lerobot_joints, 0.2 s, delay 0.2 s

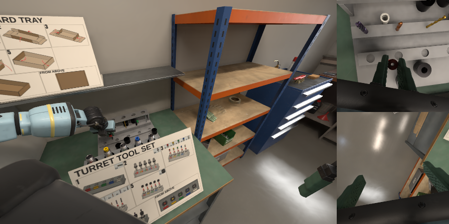R joints 91 62 -56 131 -76 112 -101, 319 -279 302, -1 1 -100, 17 99 1, 110. L joints 103 77 -114 100 -115 55 62, 465 522 86, 34 18 -92, 48 -88 0, 18. Torso joints 502. Base. Camera 116 30 603, 76 28 -58, 34 -94 0
{"right_j1.pos": 90.8, "right_j2.pos": 62.5, "right_j3.pos": -55.7, "right_j4.pos": 130.8, "right_j5.pos": -76.3, "right_j6.pos": 111.5, "right_j7.pos": -100.6, "right_grip.pos": 100, "left_j1.pos": 102.9, "left_j2.pos": 76.7, "left_j3.pos": -113.8, "left_j4.pos": 99.5, "left_j5.pos": -115.0, "left_j6.pos": 55.5, "left_j7.pos": 62.4, "left_grip.pos": 16, "t1.pos": 502.3, "forward.pos": 0.0, "left.pos": 0.0, "turn_left.pos": 0.0}

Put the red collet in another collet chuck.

{"right_j1.pos": 90.9, "right_j2.pos": 62.5, "right_j3.pos": -55.7, "right_j4.pos": 130.8, "right_j5.pos": -76.3, "right_j6.pos": 111.5, "right_j7.pos": -100.7, "right_grip.pos": 100, "left_j1.pos": 105.4, "left_j2.pos": 77.9, "left_j3.pos": -109.8, "left_j4.pos": 103.5, "left_j5.pos": -97.1, "left_j6.pos": 61.4, "left_j7.pos": 16.9, "left_grip.pos": 0, "t1.pos": 502.4, "forward.pos": 0.0, "left.pos": -0.2, "turn_left.pos": 0.0}
